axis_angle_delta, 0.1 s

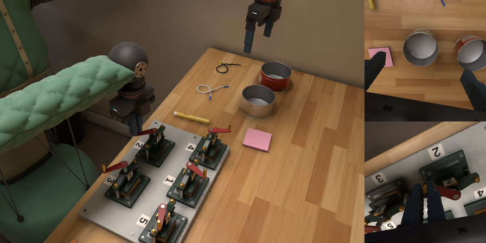R 664 57 125, 0 0 -100, 0 100 0, 7. L 773 479 244, 0 0 -100, 0 100 0, 110. Camera 1136 -362 744, -44 58 -69, 78 62 2

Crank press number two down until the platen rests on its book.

right position: 0.0 -0.1 0.0; gripper: 0.0
left position: -0.1 0.0 0.1; rotation: 0.67 -0.67 0.31 0.1
